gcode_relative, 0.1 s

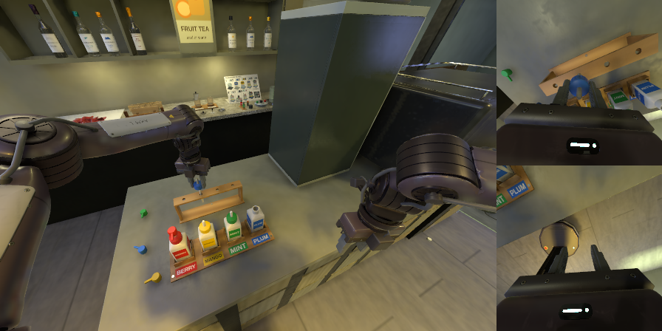R 341 -262 221, 0 0 -100, 8 -100 0, 44. L 611 200 171, 0 0 -100, -12 -99 0, 36. Base. Camera 143 0 646, 78 0 -63, 0 -100 0

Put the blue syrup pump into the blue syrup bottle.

T1 G91 G1 X-0.4 Y0.0 Z0.1
T2 G91 G1 X-0.7 Y-1.3 Z21.0 A0.0 B-0.1 C10.6 S27.7
